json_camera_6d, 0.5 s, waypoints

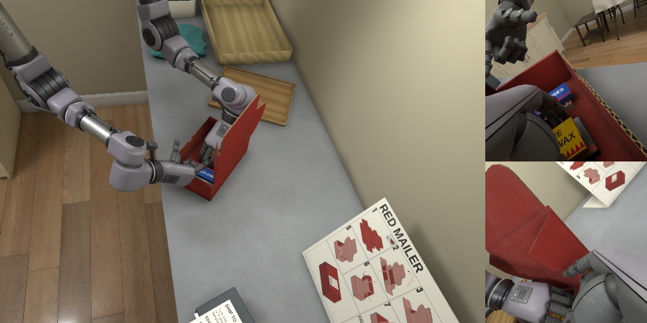R -142 -21 1051, 25 -52 82, 82 56 11, 70, tips 15 -12 123, 25 101 126, 5 44 74, -11 40 66, -27 37 60. L -106 -31 1215, -21 55 81, 48 -66 58, 68, tips 18 -5 124, 24 -87 126, 5 -88 124, -14 -88 122, -37 -88 109. Base. Camera 986, 12 -58 -80
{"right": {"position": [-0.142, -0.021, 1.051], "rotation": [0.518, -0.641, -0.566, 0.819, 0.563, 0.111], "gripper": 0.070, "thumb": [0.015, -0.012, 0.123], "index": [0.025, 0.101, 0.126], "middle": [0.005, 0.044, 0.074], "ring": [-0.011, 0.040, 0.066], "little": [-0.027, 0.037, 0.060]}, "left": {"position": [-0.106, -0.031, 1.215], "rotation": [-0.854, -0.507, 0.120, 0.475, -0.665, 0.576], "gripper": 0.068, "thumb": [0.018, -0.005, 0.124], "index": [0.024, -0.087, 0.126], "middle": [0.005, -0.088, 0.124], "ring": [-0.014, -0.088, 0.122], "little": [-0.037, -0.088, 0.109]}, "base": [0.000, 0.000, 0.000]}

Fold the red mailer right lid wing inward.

{"right": {"position": [-0.172, -0.007, 1.036], "rotation": [0.527, -0.680, -0.509, 0.843, 0.493, 0.214], "gripper": 0.071, "thumb": [0.015, -0.012, 0.123], "index": [0.026, 0.108, 0.123], "middle": [0.005, 0.044, 0.074], "ring": [-0.011, 0.040, 0.066], "little": [-0.027, 0.037, 0.060]}, "left": {"position": [-0.111, -0.028, 1.226], "rotation": [-0.850, -0.514, 0.117, 0.478, -0.658, 0.582], "gripper": 0.064, "thumb": [0.015, -0.008, 0.124], "index": [0.024, -0.086, 0.126], "middle": [0.005, -0.087, 0.125], "ring": [-0.014, -0.087, 0.122], "little": [-0.036, -0.087, 0.110]}, "base": [0.000, 0.000, 0.000]}
